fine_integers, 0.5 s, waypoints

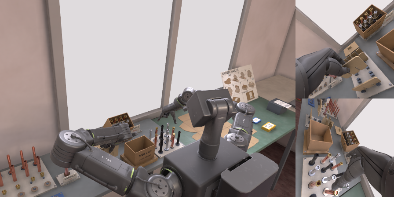R 526 -260 171, 0 0 -100, 71 70 0, 60, tips 13 -11 103, 13 88 104, 5 37 62, -9 34 56, -18 33 50. L 499 125 150, 8 1 -100, -99 -10 -8, 0, tips 12 -33 105, 14 -45 106, 6 -37 57, -8 -34 51, -18 -33 46. Base. Camera -349 621 952, 68 -57 -46, -61 -79 8
52568,-25960,17104,12055,28971,53,6014,1274,-1063,10321,1265,8758,10430,498,3664,6239,-853,3354,5606,-1818,3254,5029,49870,12462,15001,-22800,20695,-868,0,1250,-3349,10478,1371,-4470,10572,560,-3699,5741,-797,-3390,5103,-1791,-3301,4620,0,0,0

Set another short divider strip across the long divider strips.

52606,-25952,17115,12056,28971,59,6014,1252,-1034,10329,1301,8904,10421,498,3643,6261,-855,3355,5600,-1802,3298,5078,51700,11814,17133,-19195,24214,-951,0,1350,-4074,10203,1500,-3654,10290,559,-3699,5658,-799,-3489,4992,-1785,-3396,4492,0,2,1
